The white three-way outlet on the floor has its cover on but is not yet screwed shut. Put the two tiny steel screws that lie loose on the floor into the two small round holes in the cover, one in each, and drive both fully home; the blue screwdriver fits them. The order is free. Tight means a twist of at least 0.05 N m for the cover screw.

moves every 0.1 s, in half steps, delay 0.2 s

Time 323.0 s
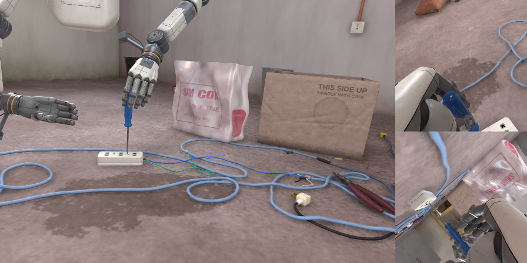C515 R406554446584498446553528580050t515514624i521579625m504579625r488580622l473582609e336488483 L453537445469595491500509600010t516466623i521442626m503439624r487448622l472445609e496448513

L499506498502594499500
L497504499501586502500
L497504499501578502500
L498496501500550500500
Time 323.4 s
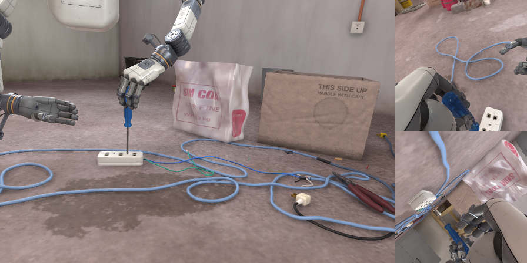C515 R406554446584498446553528580050t515514624i521579625m504579625r488580622l473582609e336488483 L453537445472595514565508576010t516466623i521442626m503439624r487448622l472445609e491451504

L499488503499516498500
L501488502499474498500
L500494504500440500500
L501496506500420500500
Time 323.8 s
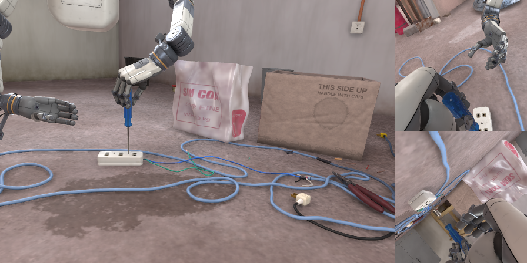C515 R406554446584498446553528580050t515514624i521579625m504579625r488580622l473582609e336488483 L453536445478595523588509547011t515466623i521442626m503439624r487448622l472445609e482454495

L500496504499412498500
L499498503499408498500
L499498503498406501500
L499496503498404501500e510494518
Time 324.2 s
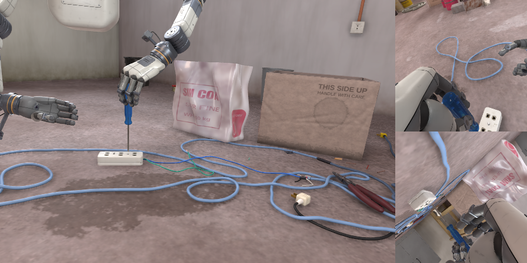C515 R406554446584498445553528580050t515514624i521579625m504579625r488580622l473582609e336488483 L453535446471595509551508586011t515466623i521442626m503439624r487448622l472445609e494448509

L502498504500404500500
L502504508504404498500
L500502504501402497500
L499502503499398498500e457556455
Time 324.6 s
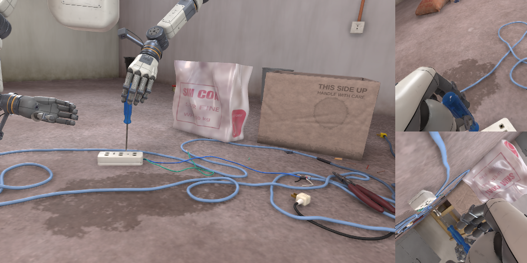C515 R406554446584498445553528580050t515514624i521579625m504579625r488580622l473582609e336489483 L452535446471595487482508598011t515466623i521442626m503439624r487448622l472445609e497447513

L498500501499398498500
L497500499499396498500
L497502499501398497500e421556443
L495502496501398497500
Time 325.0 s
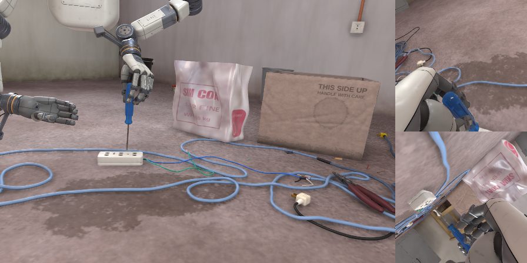C515 R406554446584498446553528580050t515514624i521579625m504579625r488580622l473582609e335489483 L453535446488595471420508560011t515466623i521442626m503439624r487448622l472445609e489458506

L494500494499398498500
L495502496499398498500e413534461
L497502499500432500500
L500500500500474500500
